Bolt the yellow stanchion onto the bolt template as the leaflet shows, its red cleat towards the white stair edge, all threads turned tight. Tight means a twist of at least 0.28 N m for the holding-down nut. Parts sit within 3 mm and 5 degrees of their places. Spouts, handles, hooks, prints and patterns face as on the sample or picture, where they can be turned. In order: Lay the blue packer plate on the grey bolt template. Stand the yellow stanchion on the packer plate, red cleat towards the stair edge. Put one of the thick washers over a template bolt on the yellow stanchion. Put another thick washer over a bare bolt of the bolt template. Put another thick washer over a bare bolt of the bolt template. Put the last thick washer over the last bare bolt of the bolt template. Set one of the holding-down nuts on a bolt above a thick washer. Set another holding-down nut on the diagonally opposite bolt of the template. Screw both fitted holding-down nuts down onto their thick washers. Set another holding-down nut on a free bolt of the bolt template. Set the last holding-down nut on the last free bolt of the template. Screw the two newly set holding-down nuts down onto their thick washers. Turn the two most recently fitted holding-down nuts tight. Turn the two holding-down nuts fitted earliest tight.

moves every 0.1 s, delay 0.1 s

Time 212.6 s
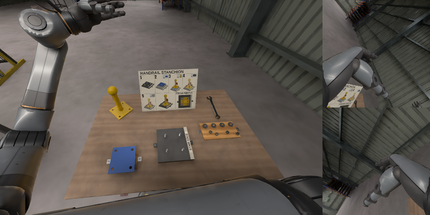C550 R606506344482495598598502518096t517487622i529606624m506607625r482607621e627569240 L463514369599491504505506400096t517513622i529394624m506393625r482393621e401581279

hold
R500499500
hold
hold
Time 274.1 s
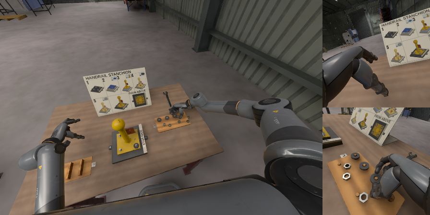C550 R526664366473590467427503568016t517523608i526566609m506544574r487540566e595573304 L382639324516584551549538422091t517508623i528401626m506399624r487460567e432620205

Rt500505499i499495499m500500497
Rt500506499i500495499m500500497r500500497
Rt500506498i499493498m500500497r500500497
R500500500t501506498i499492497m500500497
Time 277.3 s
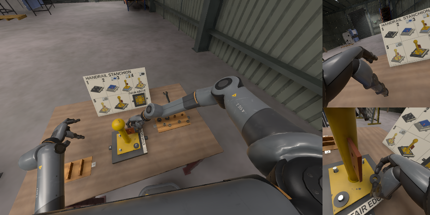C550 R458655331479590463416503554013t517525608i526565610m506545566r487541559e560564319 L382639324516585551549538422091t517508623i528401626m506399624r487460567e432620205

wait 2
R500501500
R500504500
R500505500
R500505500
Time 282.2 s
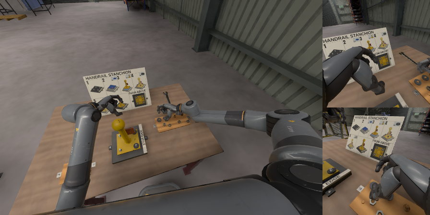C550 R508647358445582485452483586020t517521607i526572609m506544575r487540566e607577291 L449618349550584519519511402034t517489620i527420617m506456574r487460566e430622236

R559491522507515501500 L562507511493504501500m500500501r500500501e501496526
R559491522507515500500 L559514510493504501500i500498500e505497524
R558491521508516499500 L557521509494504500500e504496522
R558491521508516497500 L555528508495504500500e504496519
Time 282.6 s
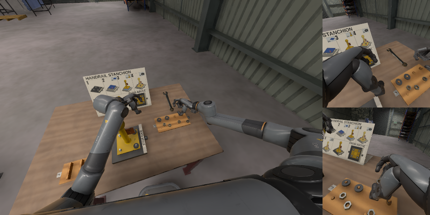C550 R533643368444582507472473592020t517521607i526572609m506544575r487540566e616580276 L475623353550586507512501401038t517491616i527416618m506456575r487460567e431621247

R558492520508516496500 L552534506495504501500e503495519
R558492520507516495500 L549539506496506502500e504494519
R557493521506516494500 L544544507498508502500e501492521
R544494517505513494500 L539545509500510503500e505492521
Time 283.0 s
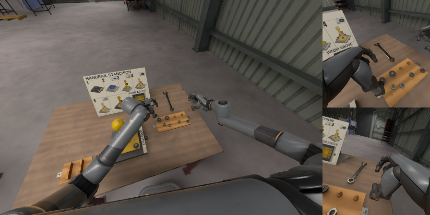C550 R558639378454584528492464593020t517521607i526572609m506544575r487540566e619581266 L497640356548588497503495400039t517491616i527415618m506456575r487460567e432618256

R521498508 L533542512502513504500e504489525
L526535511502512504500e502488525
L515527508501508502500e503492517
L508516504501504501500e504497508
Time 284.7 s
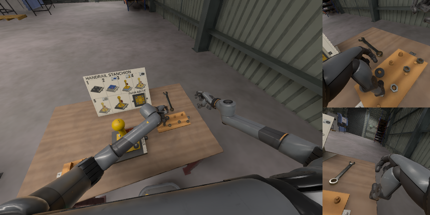C550 R564639380458585532496463593020t517521607i526572609m506544575r487540566e620582265 L510659361543590496498496400031t517486611i527422612m506456575r487460567e435613266

L505514503500494500500t500490496i499510497e500496507
L501513502t500490499i499510499e498496506
L499511501t500490500i499512500e497497504
L499506500i499507500e498498502
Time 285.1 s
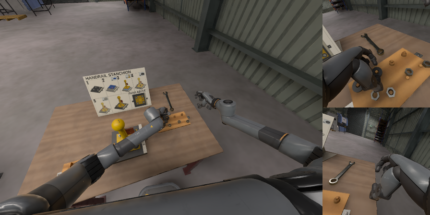C550 R564639380458585532496463593020t517521607i526572609m506544575r487540566e619581265 L511664362543590498503496400013t517475608i526434609m506456575r487460567e435612268

Lt500501500i500501500e499499500
Lt501503499i500503498m500500499r500500499
Lt501501498i500506496m500500497r500500497
Lt500497498i499506497
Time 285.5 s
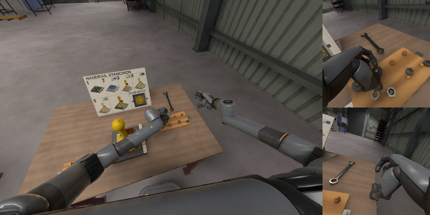C550 R564639380458585532496463593020t517521607i526572609m506544575r487540566e619582265 L511664362543590498503496400014t518477607i526436609m506456574r487460566e434612269

Lm500500497r500500497
Lt500494499i500507498m500500497r500500497
Lm500500497r500500497
Li499509497m500500497r500500497
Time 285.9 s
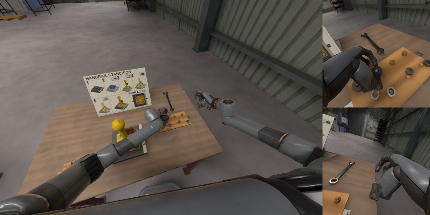C550 R564639380458585532496463593020t517521607i526572609m506544575r487540566e619582265 L511664363543590498503496400013t518475608i526435609m506456570r487460562e434612269

Lm500500497r500500497
L500501499
L500497499m500500497r500499497
L499491499
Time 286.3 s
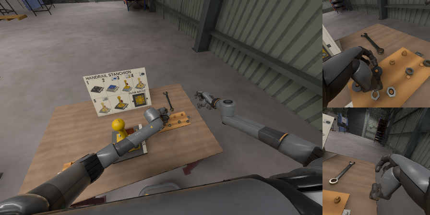C550 R564639380458585532496463593020t517521607i526572609m506544575r487540566e619582265 L511664362543590498503496400013t517475608i526435610m506456567r487460559e434612269

L497481499500498499500t500495497m500500497
L494474497501495498500
L484472493502487494500m500499498r500499499
L475471491503479491500
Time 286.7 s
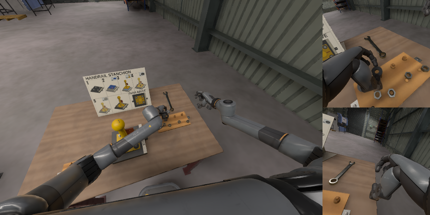C550 R564639380458585532496463593020t517521607i526572609m506544575r487540566e619582265 L508654361547588503513497401013t517475608i526435610m506456564r487459557e431613264

L470463492504481492500e487511472
L468453495504487494500e482503483
L467449498503495497500e477496493
L465450498502500499500e473491498
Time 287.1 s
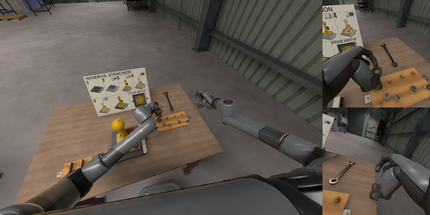C550 R564639380458585532496463593020t517521607i526572609m506544575r487540566e619582265 L494635359552583518532500405013t517475608i526435610m506455563r487458556e424616256

L459456496502503500500e467488496
L453464492501506500500
L447476488500507500500
L444488485500507500500
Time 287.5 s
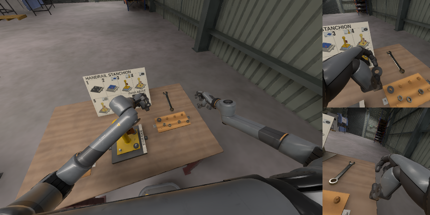C550 R564639380458585532496463593020t517521607i526572609m506544575r487540566e619582265 L475620355553583516526502403013t517475608i526435610m506455563r487458556e408610251

L443503484500507499500
L445514484500507499500
L450526484499507500500
L454534483499507500500
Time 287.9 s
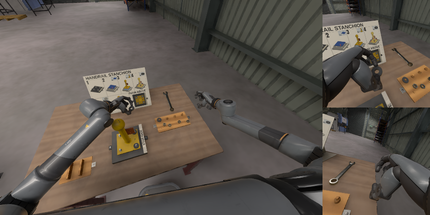C550 R564639380458585532496463593020t517521607i526572609m506544575r487540566e620582265 L452625348555583510515502401013t517475608i526435610m506455563r487458556e394602236

L459541482498507500500
L463543480497506502500
L464540476497505505500e486481480
L466536470497504507500
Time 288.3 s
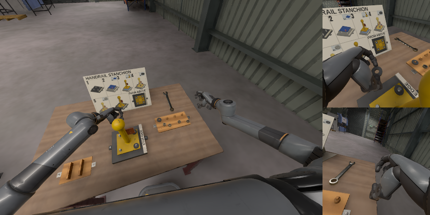C550 R564639380458585532496463593020t517521607i526572609m506544575r487540566e620582265 L435643339553585502506499400013t517475608i526435610m506455563r486458556e387595226

L473526466497503509500
L482517466498501509500
L496513475499500506500
L506512486499500503500
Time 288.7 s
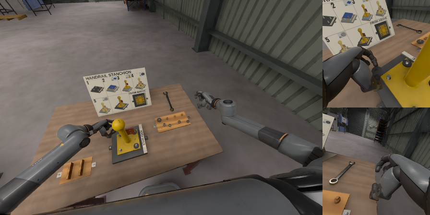C550 R564639380458585532496463593020t517521607i526572609m506544575r487540566e619582265 L427652326543590499504497400013t517475608i526435610m506455563r487458556e385590216

L508507495
R500500501
hold
hold
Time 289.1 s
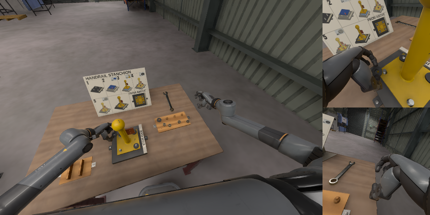C550 R564639380458585532496463593020t517521607i526572609m506544575r487540566e619582265 L429654324542591498504496400013t517475608i526435610m506455563r487458556e386592215

L507500500
L514500501
L515501502t501496498i499509495r500499500
L511502501
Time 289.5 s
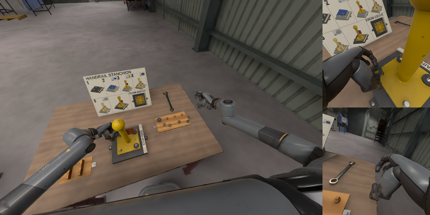C550 R564639380458585532496463593020t517521607i526572609m506544575r487540566e619582265 L433654325542591498504496400013t517475608i526435610m506455563r486458556e388594216

L506503500
L502504500
hold
hold
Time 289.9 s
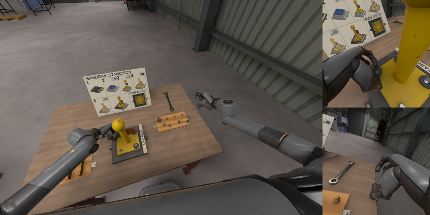C550 R564639380458585532496463593020t517521607i526572609m506544575r487540566e620582265 L435656325542591498504496400013t517476609i526436610m506455563r486457556e389596216

hold
L500501500
L500503500
L500504500
L500505499
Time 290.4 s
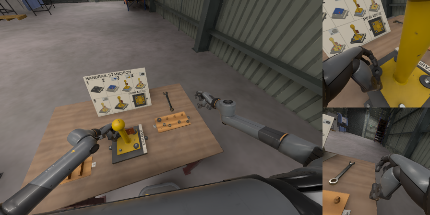C550 R564639380458585532496463593020t517521607i526572609m506544575r487540566e619582265 L434657325542591498504496400013t517476609i526436610m506455563r486457556e389596216

L500505499
L500505500
L500505500
L500505500
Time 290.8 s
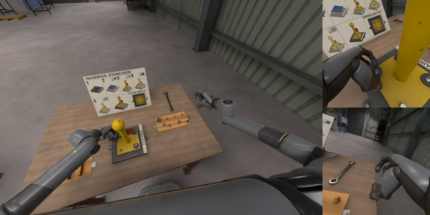C550 R564639380458585532496463593020t517521607i526572609m506544575r487540566e619582265 L434659325542591498504496400013t517476609i526436610m506455563r486457556e390597216

L500504500
hold
hold
Lt501497499i500506497
Lt500499499i500502499
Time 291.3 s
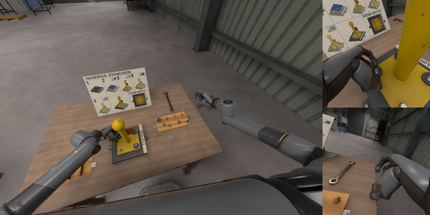C550 R564639380458585532496463593020t517521607i526572609m506544575r487540566e619582265 L434660325542591498504496400013t517476609i526436610m506455563r486457556e390598216

Lt500501500i500499500
Lt500502500i500498500
Lt500503500i500498500
Lt500504500i501495500m500500502r500501502
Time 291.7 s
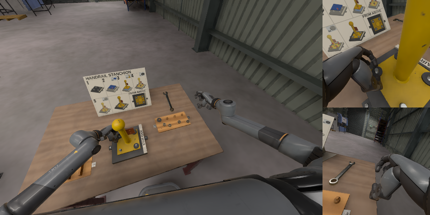C550 R564639380458585532496463593020t517521607i526572609m506544575r487540566e619582265 L435660325542591498504496400015t517477609i526434610m506455563r486457556e390598216

Li501494499m500501505r500501505
Lt500501499m500502507r500501505
Lm500501508r500501505
Lm500500506r500501505
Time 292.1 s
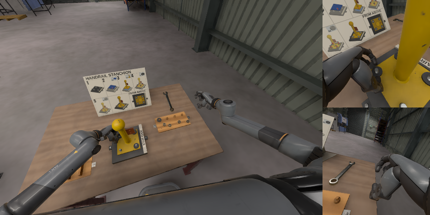C550 R564639380458585532496463593020t517521607i526572609m506544575r487540566e619582265 L435660325542591498504496400020t517480608i526428609m506457569r487458561e390598216

Lt500499500m500499504r500501504
Li500501500r500501503
Lm500500501r500501502
Lm500500501
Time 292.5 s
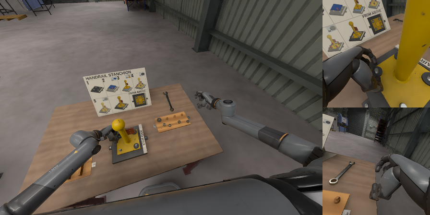C550 R564639380458585532496463593020t517521607i526572609m506544575r487540566e619582265 L435660325542591498504496400019t517479608i526429609m506456575r487460567e390598216

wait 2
L497496500t500506500i501494500
L495490500t500511506i501488507
L492483501t500512508i501490508
L491477505500498499500t500508506i500493507
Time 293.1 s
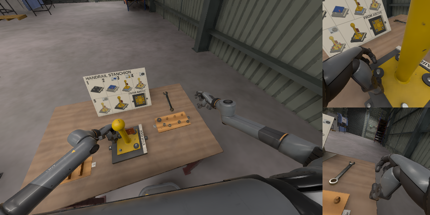C550 R564639380458585532496463593020t517521607i526572609m506544575r487540566e619582265 L432656325542591498504496400033t517488613i527419615m506456575r487460567e388595216

L493468518502494497500t500504503i500497503
L497462529503490496500
L503456534505488495500
L507453532506487495500
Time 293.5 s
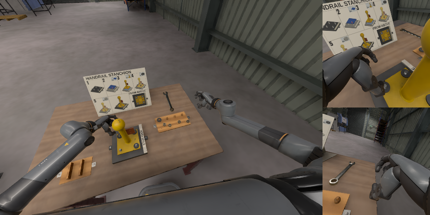C550 R564639380458585532496463593020t517521607i526572609m506544575r487540566e620582265 L431640336547588508517500401039t517492616i527416617m506456575r487460567e389596220

L510449524506487495500
L514446517506489496500
L522448513505491497500
L532453511504492498500
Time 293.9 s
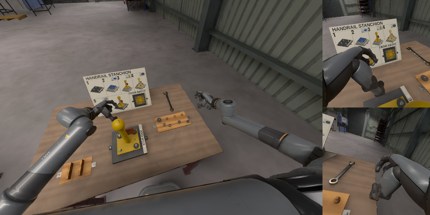C550 R564639380458585532496463593020t517521607i526572609m506544575r487540566e619582265 L438618345550584523533507406039t517491616i527416617m506456575r487460567e393602227

L543465511502494499500
L551480512500495499500e519513540
L554499513499495500500e524514538
L553517511499496501500
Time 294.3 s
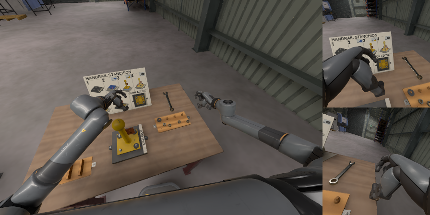C550 R564639380458585532496463593020t517521607i526572609m506544575r487540566e619581265 L458608350548583529542507409039t517492616i527416617m506456575r487460567e401607242

L548531508498496501500
L543540505497496501500
L538546502496496501500
L536549501495496502500e527511507
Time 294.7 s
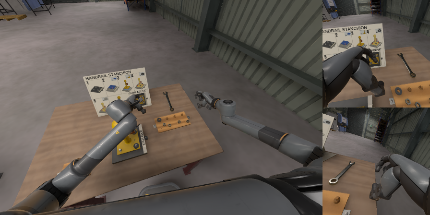C550 R564639380458585532496463593020t517521607i526572609m506544575r487540566e619581265 L477625353545585528547504412039t517492616i527416617m506456575r487460567e415615249

L533550501494496502500e526509509
L531549502493496502500e527507509
L526546504493497503500e526505511
L520540507495499504500e522502512
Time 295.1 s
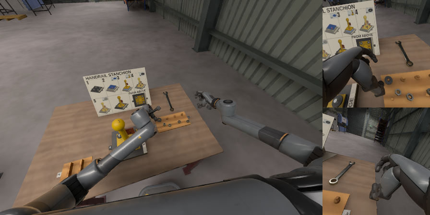C550 R564639380458585532496463593020t517521607i526572609m506544575r487540566e619581265 L490646354540589522552497415039t517492616i527416617m506456575r487460567e427617253

L512532506497499503500e514501508
L505522504
L501511502
hold
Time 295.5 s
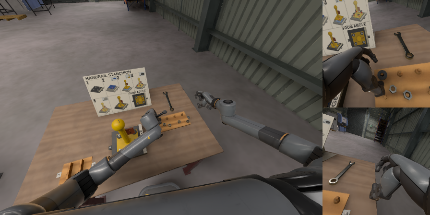C550 R564639380458585532496463593020t517521607i526572609m506544575r487540566e619581265 L493656356538591519553496415039t517492616i527416617m506456575r487460567e431618255

hold
L500500500
L501502500t500497496i500503496
L505511503t500491492i499508492
L510519505t500488492i499511492
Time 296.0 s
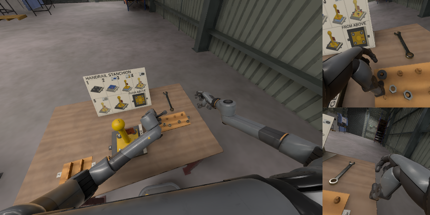C550 R564639380458585532496463593020t517521607i526572609m506544575r487540566e619581265 L494657356538590520553496415036t517490614i527418615m506456575r487460567e432618256

L508519504t500489495i499511495
L503515502t500491498i499509498
L500508500t500489500i499511500
Li499511500
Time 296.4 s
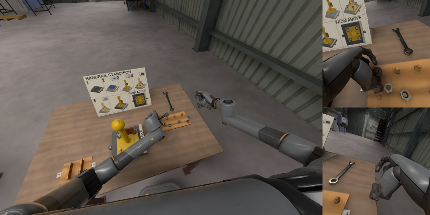C550 R564639380458585532496463593020t517521607i526572609m506544575r487540566e619581265 L496664358538591519553496415017t517477607i526431609m506456575r487460567e435618256

Lt500500501i500500499
Lt501503498i500502497m500500499r500500499
Lt502502498i500503497m500500497r500500497
Lt501499498i500506498
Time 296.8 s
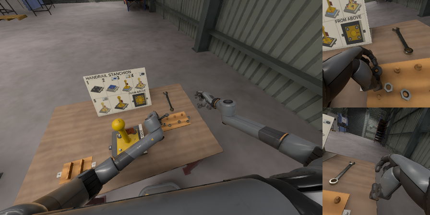C550 R564639380458585532496463593020t517521607i526572609m506544575r487540566e619581265 L496664358538590520553496415015t517477608i526433608m506456574r487460566e435618256

Lt500496499m500500497r500500497
Lt500494499m500500497r500500497
Lt501494498i500506498m500500497r500500497
Lt501494498i499508498m500500497r500500497
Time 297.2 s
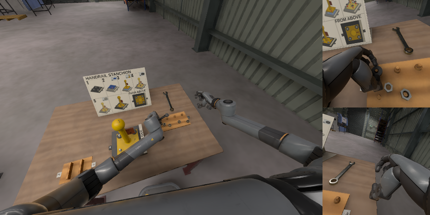C550 R564639380458585532496463593020t517521607i526572609m506544575r487540566e619581265 L496664358538590520553496415014t517476608i526434609m506456570r487460562e435618257

L499500500m500500497r500500497
L499496500
L499490498m500500497r500499498
L498483495
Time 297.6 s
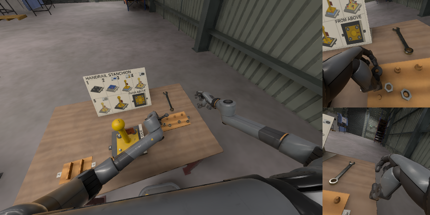C550 R564639380458585532496463593020t517521607i526572609m506544575r487540566e619581265 L496663357538590519553496415013t516475608i526435610m506456567r487460559e434618256

L496479488501500500500e489501492
L495482471505499498500i499508496m500499498r500499499e482505474
L493487454510498496500e478508455
L493492443511497496500e479508442
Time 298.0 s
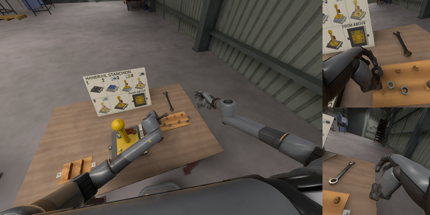C550 R564639380458585532496463593020t517521607i526572609m506544575r487540566e619581264 L494656348539589525554500416013t517475608i526435610m506455565r487459558e427620245

L492495439511495496500m500500499r500499499e482504438
L488496440509494496500e482498439
L482497443507493496500e480491441
L474498448504494497500e475483446
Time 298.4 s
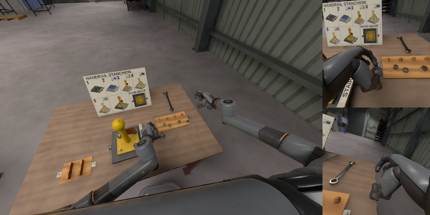C550 R564638380458585532496463593020t517521607i526572609m506544575r487540566e619581265 L490652324541582540560509421013t517475608i526435610m506455563r486458557e419619220

L466499452500496498500
L458500458497498499500
L453500464496500499500e460461466
L448501473494502500500e456455477
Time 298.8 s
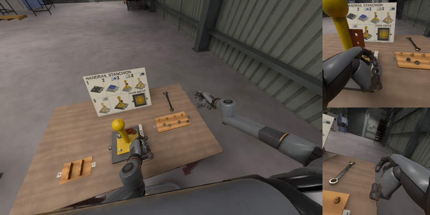C550 R564639380458585532496463593020t517521607i526572609m506544575r487540566e619582265 L474652305541581542564507424013t517475608i526435610m506455563r486457557e405606201

L445501481493503501500e456449486
L443499487491505503500e457443496
L443498491490506505500e459439506
L449498497491507505500e466443513
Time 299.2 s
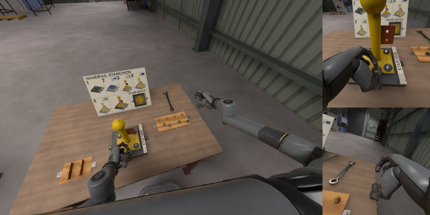C550 R564639380458585532496463593020t517521607i526572609m506544575r487540566e619582265 L451652296541586530559500419013t517475608i526435610m506455563r486457557e386582199

L458499503493507505500e476454517
L476502510e488480514
L492505514499501502500
L500504510
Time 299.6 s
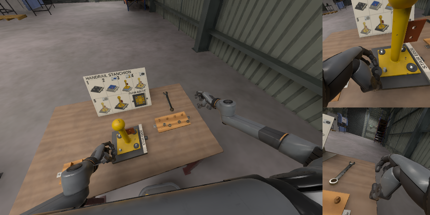C550 R564639380458585532496463593020t517521607i526572609m506544575r487540566e620581265 L436652298539590519553496415013t517475608i526435610m506455563r486457557e380572204

hold
hold
hold
L500500500
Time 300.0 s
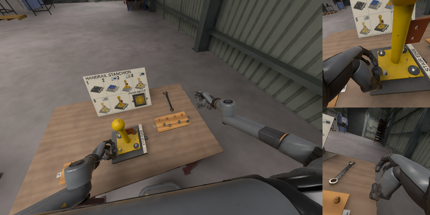C550 R564639380458585532496463593020t517521607i526572609m506544575r487540566e619581265 L436653300538590519553496415013t517475608i526435610m506455563r486457557e380573205

L501500501
L507500503
L512501506
L513502506
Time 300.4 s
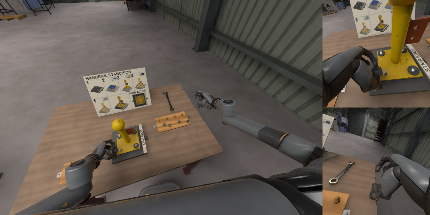C550 R564639380458585532496463593020t517521607i526572609m506544575r487540566e620581265 L438653300538590520553496415013t517475608i526435610m506455563r486457557e381576206

L509503504
L505504502
L502505501
hold
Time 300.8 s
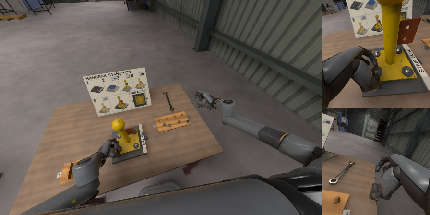C550 R564639380458585532496463593020t517521607i526572609m506544575r487540566e619581265 L441655302538590520553496415013t517475608i526435610m506455563r486457557e382581207

hold
hold
L500501500
L500503500
L500505500
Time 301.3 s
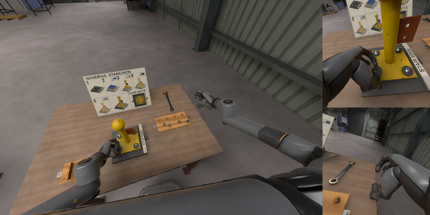C550 R564639380458585532496463593020t517521607i526572609m506544575r487540566e619581265 L441656302538590520553496415013t517475608i526435610m506455563r486457557e383581207

L500505500
L500505500
L500505500
L500505500
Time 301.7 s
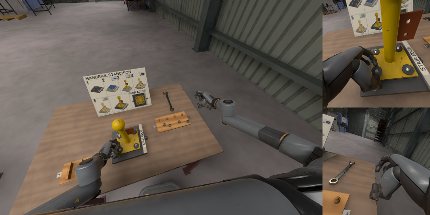C550 R564639380458585532496463593020t517521607i526572609m506544575r487540566e619581265 L442658302538590519553496415013t517475608i526435610m506455563r486457557e384583206

L500504500
L500503500
hold
hold
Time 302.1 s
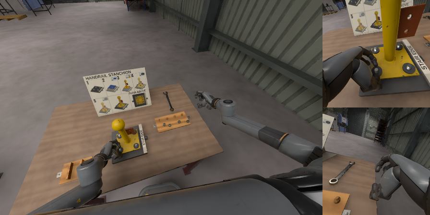C550 R564639380458585532496463593020t517521607i526572609m506544575r487540566e619581265 L442660302538590520553496415013t517475608i526435610m506455563r486457557e384584206

hold
Lt501498499i500504498
Lt501500500i500501500
Lt500501500i500499500
